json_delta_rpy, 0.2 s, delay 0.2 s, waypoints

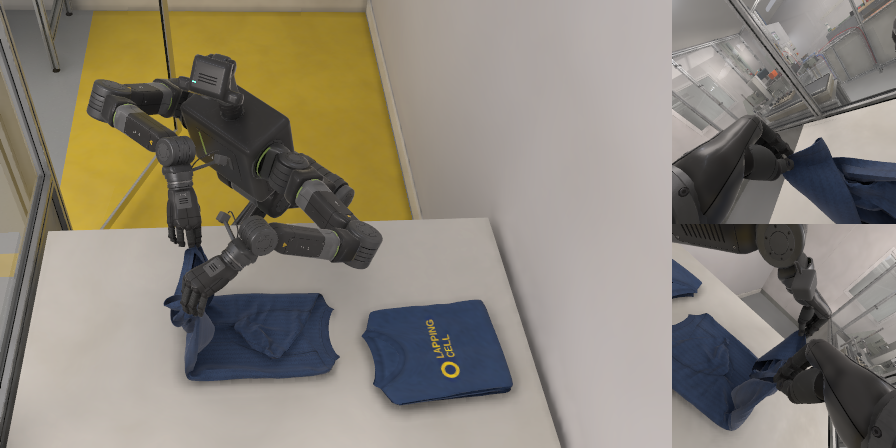R 432 250 1089, 8 11 -99, 58 80 14, 0, tips 14 46 123, 22 51 126, 6 47 125, -13 47 122, -28 49 109. L 560 376 1089, 40 -8 -91, -89 19 -41, 0, tips 14 -39 125, 21 -54 127, 1 -53 127, -13 -47 122, -28 -49 109. Base. Camera 1119 1140 2465, -53 -37 -76, -64 76 8

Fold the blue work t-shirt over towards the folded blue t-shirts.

{"right": {"position": {"x": 0.5, "y": 0.5, "z": -0.6}, "rotation": {"roll": -0.3, "pitch": 0.2, "yaw": -0.2}, "thumb": {"thumb_x": 5.7, "thumb_y": 30.1, "thumb_z": -16.1}, "index": {"index_x": -3.7, "index_y": -21.0, "index_z": -10.3}, "middle": {"middle_x": -0.3, "middle_y": -6.9, "middle_z": -4.0}, "ring": {"ring_x": 0.0, "ring_y": 0.5, "ring_z": 0.0}, "little": {"little_x": 0.1, "little_y": 0.5, "little_z": 0.5}}, "left": {"position": {"x": 0.9, "y": 0.2, "z": 0.5}, "rotation": {"roll": 0.4, "pitch": 0.4, "yaw": 0.3}, "thumb": {"thumb_x": 5.3, "thumb_y": -38.4, "thumb_z": -19.7}, "index": {"index_x": -2.1, "index_y": 23.0, "index_z": -10.3}, "middle": {"middle_x": 3.7, "middle_y": 12.3, "middle_z": -6.6}, "ring": {"ring_x": 0.0, "ring_y": 0.1, "ring_z": 0.0}, "little": {"little_x": 0.1, "little_y": -0.7, "little_z": 0.0}}}
